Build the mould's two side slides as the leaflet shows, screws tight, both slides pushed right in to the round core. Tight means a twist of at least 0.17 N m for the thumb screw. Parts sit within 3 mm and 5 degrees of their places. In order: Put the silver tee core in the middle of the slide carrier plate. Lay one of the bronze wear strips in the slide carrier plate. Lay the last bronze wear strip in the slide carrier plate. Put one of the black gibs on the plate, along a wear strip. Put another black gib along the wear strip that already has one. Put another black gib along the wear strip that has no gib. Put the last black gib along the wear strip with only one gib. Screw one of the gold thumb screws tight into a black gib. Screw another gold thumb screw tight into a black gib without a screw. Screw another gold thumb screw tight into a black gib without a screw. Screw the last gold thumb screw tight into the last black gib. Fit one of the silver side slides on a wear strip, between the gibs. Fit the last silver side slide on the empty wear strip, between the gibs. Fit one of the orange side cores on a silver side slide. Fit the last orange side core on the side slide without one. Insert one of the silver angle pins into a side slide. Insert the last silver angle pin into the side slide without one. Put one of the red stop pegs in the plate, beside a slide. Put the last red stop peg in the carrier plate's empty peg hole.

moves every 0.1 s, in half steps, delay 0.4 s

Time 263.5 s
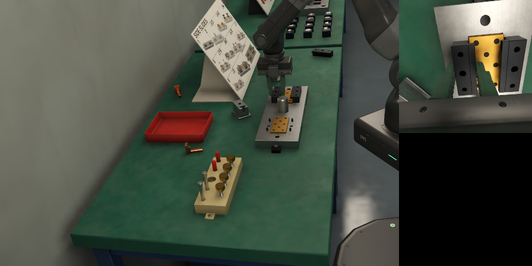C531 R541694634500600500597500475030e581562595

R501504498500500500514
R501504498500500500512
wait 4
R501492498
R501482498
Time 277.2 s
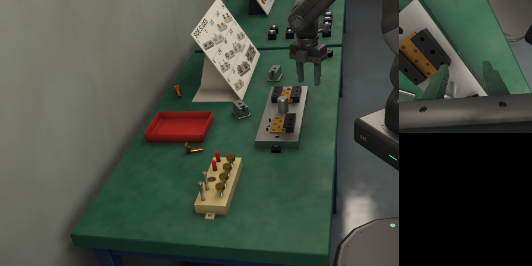C531 R567679620499600499571500430050e610548580

R544504621501548498500
R543504623501548498500
R539506622501546498500
R535508624501546498500
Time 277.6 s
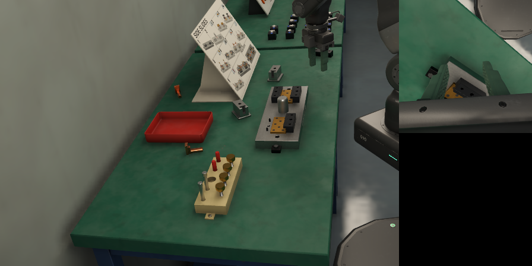C531 R579679646499600499542500409050e609550591

R532510624501548498500
R529510625503548500500
R526514625503546500500
R521518626501546498500
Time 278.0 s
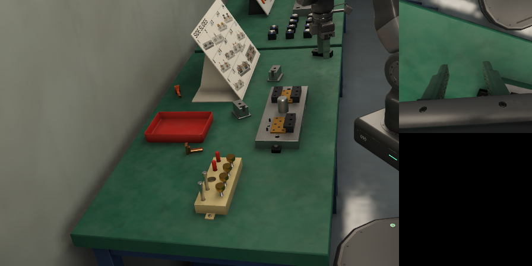C531 R588680672499600499508499400050e608555607

R516524622501546498500
R513530617501544498500
R509536596503536500500
R503544564503524500500
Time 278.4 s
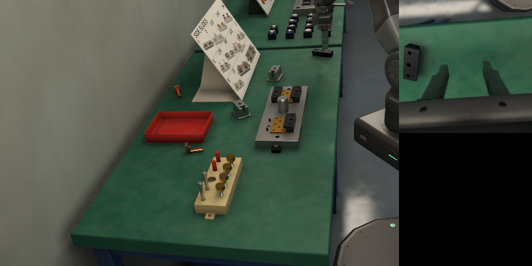C531 R595682700499600499473499404050e607565626

R500540533503514500500
R497530513
R499518502
hold
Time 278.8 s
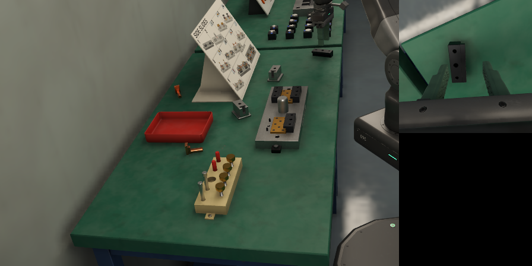C531 R598689723500600499446499416050e606579644

hold
hold
hold
hold
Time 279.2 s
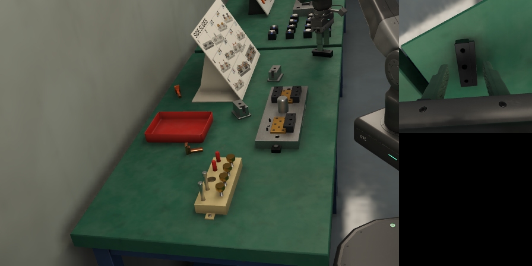C531 R598696726500600500442500418050e606585649

R497498495
hold
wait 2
R497510500
R494520501
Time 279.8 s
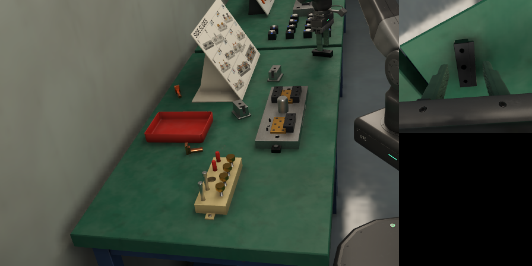C531 R598695726500600500442500418050e605585649

R494524501
R497522500500498500500
R500518497
R500510497500500500500
R500504497
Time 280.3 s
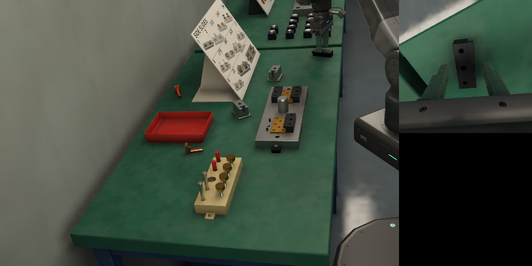C531 R597698726500600500442500418050e605586650

hold
hold
R500498497500500500460
R500498497500500500460
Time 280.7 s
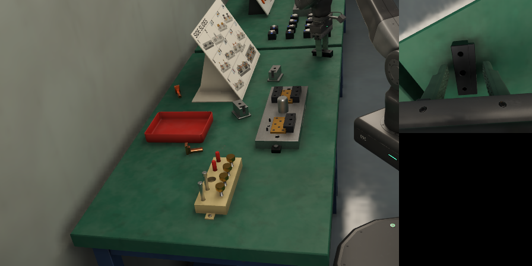C531 R597702726500600500443500418050e604588652

R498498499500500500460
hold
R500498497500500500470
hold
hold
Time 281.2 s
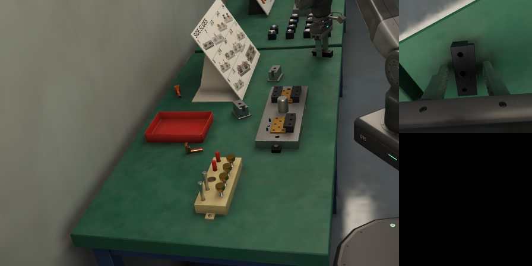C531 R597702726500600500443500418039e604589652

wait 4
R498488499
R500474497
R498452496501498498500
R494434488501496498500
R485416468500488500500
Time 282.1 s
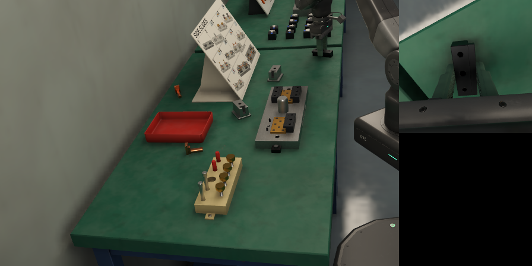C531 R597702726500600499443500418030e604589652

R477408449500480500500
R464416426500472500500
R455430409500464500500
R451444398500460500500
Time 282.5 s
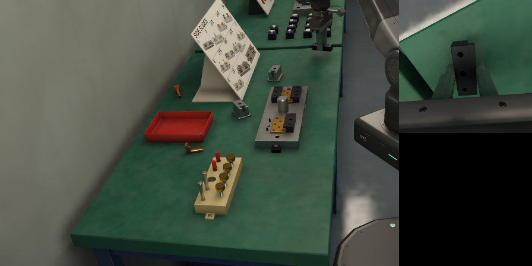C531 R596693725500600500444500417030e605584648

R448456391500458500500
R447466387500456500500
R447474387499456502500
R448480385497456500500
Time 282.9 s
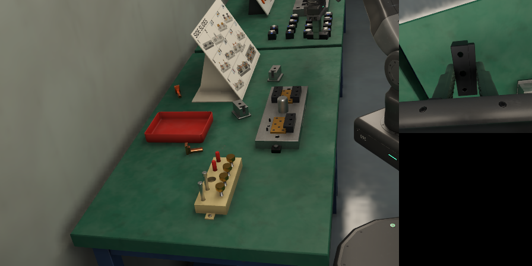C531 R589676711500600500462500407030e604570632

R445484386498454499500
R443488384500454500500
R446490384500456500500
R448494385499456502500
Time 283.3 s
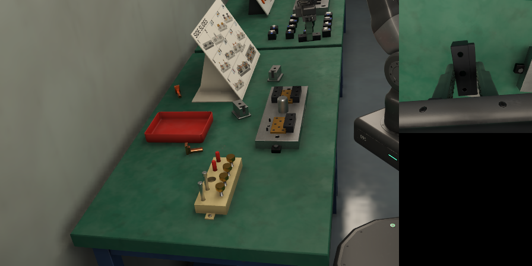C531 R577669687500600500494500400030e603559614

R446496384499454502500
R445500386500454500500
R445502386500454500500
R445506386497454500500
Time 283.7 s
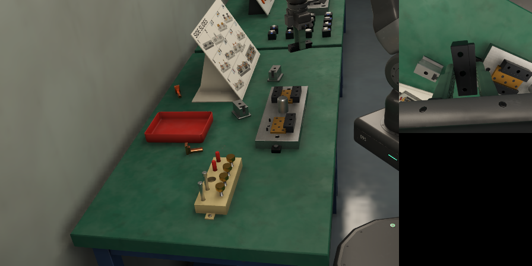C531 R565666662501600500528500404030e604553598

R446508384499456502500
R445512386499456502500
R445516386499454502500
R447524387500456500500
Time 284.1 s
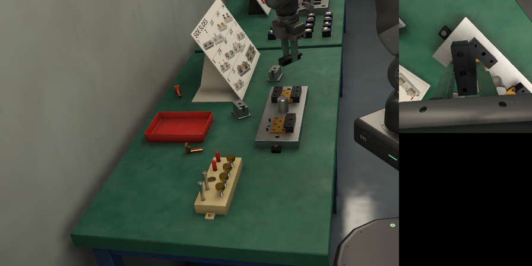C531 R553667638501600501559500419030e604551586

R448534391500458500500
R453548402497462500500
R461558416497468500500
R475562445499478502500
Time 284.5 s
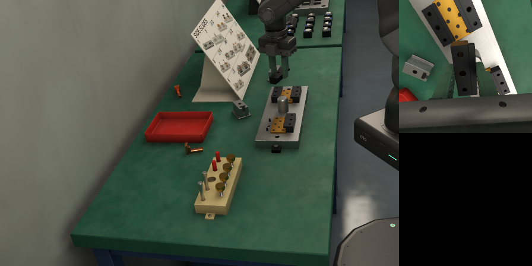C531 R541670613500600500583500444030e601550578

R488558470499488502500
R494544488
R498526496
R503510500
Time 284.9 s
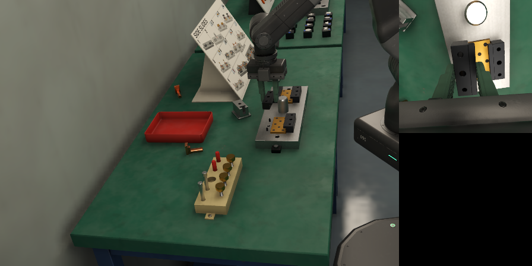C531 R530680592501600500595499469030e590554572

hold
hold
hold
hold
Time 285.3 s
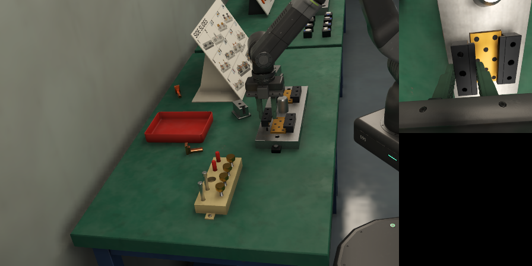C531 R528690588500600500597500475030e582558571

hold
hold
R504498501
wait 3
R501500498502498501500
R502502497
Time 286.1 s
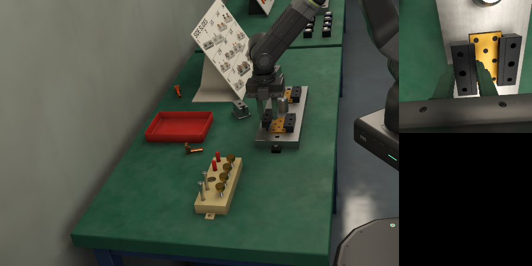C531 R529691588500600500597500474030e581558571

R502504497
R503504500
R503504500
R503504500
R501502498
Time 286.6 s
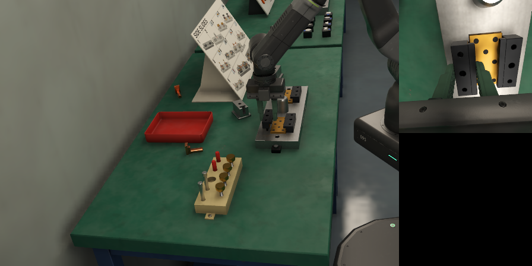C531 R529691588500600500597500475030e581558571

R500500500
hold
hold
hold
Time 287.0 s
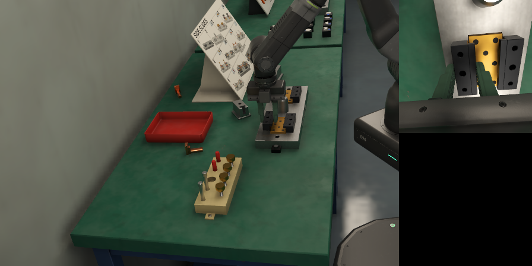C531 R529693588500600500597500475030e580559571

R500500500
R500504500
R501504498
R501502498
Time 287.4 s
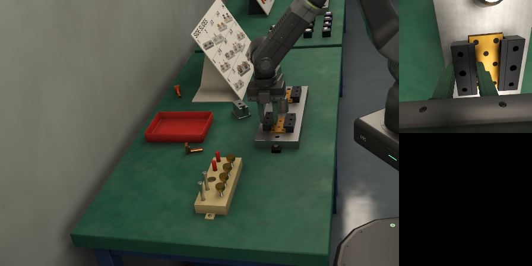C531 R529694588500600500597500475030e579559571

hold
hold
R502502501500500500515
R502502501500500500512
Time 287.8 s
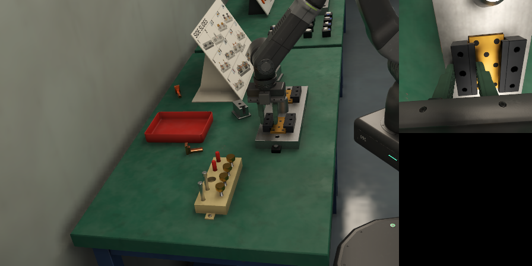C531 R529695588500600500597500475030e578560571

hold
hold
hold
hold
R501492498
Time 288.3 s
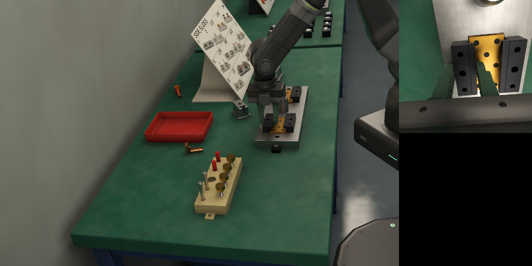C531 R529695588500600500597500475041e578560571

R501480498
R501470498
R502460497
R494452485500500500497
R480448467
